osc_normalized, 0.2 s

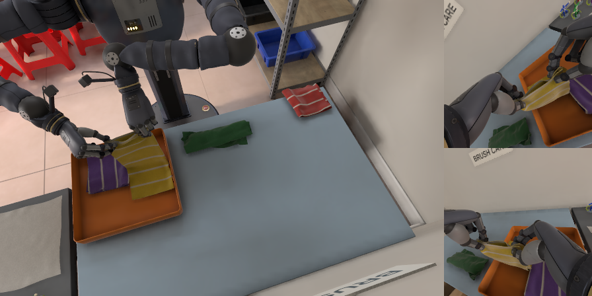R 454 -186 173, 6 79 -62, 100 -2 8, 0, tips 16 40 123, 24 53 125, 6 52 124, -10 43 56, -22 42 51. L 450 -82 182, 8 5 -100, -100 1 -8, 0, tips 16 -36 126, 24 -49 125, 5 -47 125, -10 -43 56, -22 -42 51. Base. Camera 900 45 847, -44 11 -89, 30 95 -3

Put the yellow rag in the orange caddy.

[-0.082, 0.012, -0.057, 0.004, 0.028, 0.004, 0.99, 0.000, 0.000, 0.000, 0.000, 0.000, 0.000, 0.000, 0.000, 0.000, 0.000, 0.000, 0.000, 0.000, 0.000, 0.000, -0.078, 0.008, -0.056, -0.003, 0.037, 0.001, 1.00, 0.000, 0.000, 0.000, 0.000, 0.000, 0.000, 0.000, 0.000, 0.000, 0.000, 0.000, 0.000, 0.000, 0.000, 0.000, 0.000, 0.000, 0.000]
